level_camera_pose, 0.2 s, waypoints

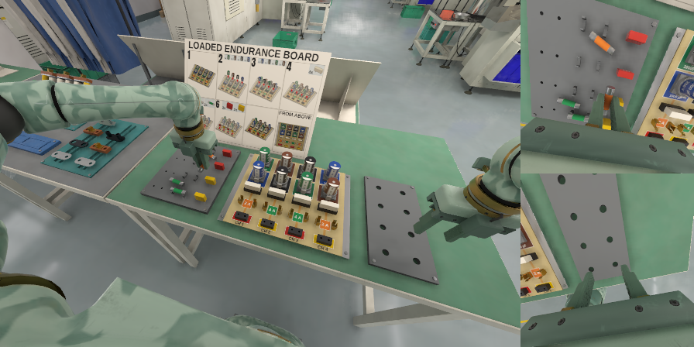R 373 392 170, 0 100 0, 95 0 -30, 49. L -175 428 401, 0 100 2, 96 0 -28, 13. Base. Head 17 50. Camera 495, 0 76 65, 100 0 0
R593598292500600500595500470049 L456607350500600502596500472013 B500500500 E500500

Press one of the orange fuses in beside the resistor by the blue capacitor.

L461607347502600502590499457000
